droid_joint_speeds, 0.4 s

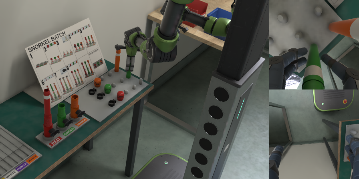R joints -7 -19 112 -40 -97 -87, 334 -261 947, 0 0 -100, 0 100 0, 126, tips 0 -75 146, 12 74 147, -12 74 147. L joints -36 7 68 18 -37 152, 447 -72 836, 0 1 -100, 59 -81 0, 29, tips 0 24 145, 12 -22 146, -12 -23 147. Torso joints 815. Base. Camera -468 1309 1984, 42 -67 -62, -80 -60 10

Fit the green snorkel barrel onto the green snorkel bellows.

[0.00, 0.00, 0.00, 0.00, 0.00, 0.00, 0.00, 0.000, 0.000, 0.000, 0.000, 0.000, 0.000, 0.000, 0.000, 0.000, 0.00, -0.01, 0.05, -0.02, -0.04, 0.03, 0.89, 0.000, -0.013, 0.001, 0.000, 0.010, 0.000, 0.000, 0.015, -0.001, 0.000, 0.000, 0.000, 0.000]
